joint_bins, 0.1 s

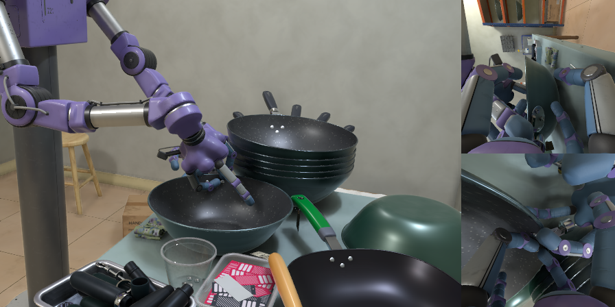R joints 19 10 79 72 -96 -20, 668 -198 91, 30 54 -79, 58 55 59, 4, tips 0 -12 163, 121 0 174, -1 12 162, -121 0 174. L joints 39 -14 17 103 -90 -50, 579 -194 82, -8 -99 -14, -70 15 -70, 79, tips 0 54 179, 53 0 178, 0 -45 180, -53 0 178. Camera 869 -1341 521, -15 95 -29, 98 17 5

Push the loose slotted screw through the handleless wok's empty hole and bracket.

128 128 128 128 128 128 9 128 126 128 128 128 128 128 130 128 128 128 128 128 128 128 128 128 128 98 128 128 128 128 128 128 128 128 128 128 128 128
